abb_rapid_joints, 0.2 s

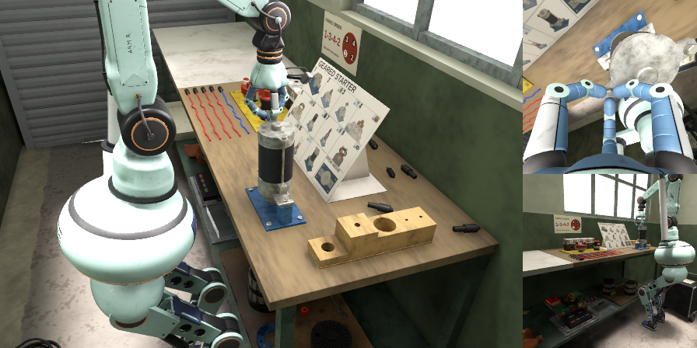R joints -3 -17 131 -1 56 157, 265 11 1021, 0 0 -100, -89 -45 0, 11, tips 0 -14 133, 12 7 133, -12 7 133. Torso joints 216. Base. Camera -69 -933 1509, 26 79 -55, 95 -31 0
MoveAbsJ [-2.7,-16.9,131.0,-0.9,55.6,156.7], vmax, fine, tool0;
g_MoveTo 11.3;
Set_thumb [0.0,-13.7,132.5];
Set_index [11.7,6.8,132.7];
Set_middle [-12.0,6.6,132.8];
Set_torso [215.8];
Set_base [0.0,0.0,0.0];

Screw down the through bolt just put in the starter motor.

MoveAbsJ [-2.6,-16.9,131.0,-0.8,55.5,134.0], vmax, fine, tool0;
g_MoveTo 13.0;
Set_thumb [0.0,-14.2,132.5];
Set_index [12.8,7.1,132.9];
Set_middle [-12.9,6.9,132.9];
Set_base [0.0,0.2,0.0];
